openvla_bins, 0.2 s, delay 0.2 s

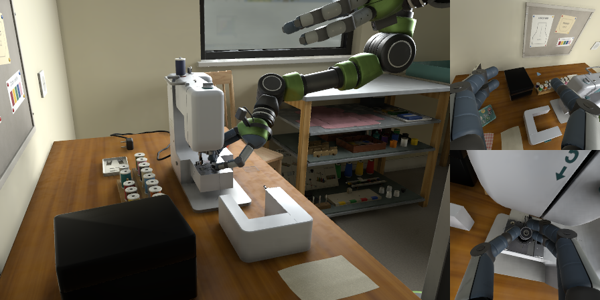R -18 28 921, -78 63 -4, -49 -56 66, 14, tips 0 -16 145, 12 12 146, -12 18 147. L 108 -177 534, -94 33 9, -3 -33 94, 86, tips 0 52 146, 12 -51 146, -12 -51 146. Base. Camera 433, 0 -94 -34

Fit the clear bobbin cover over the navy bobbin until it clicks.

138 123 130 128 128 128 77 128 122 128 128 136 129 128 133 128 128 128 128 128 128 128 174 128 128 128 128 128 128 128 128 128 128 128 128
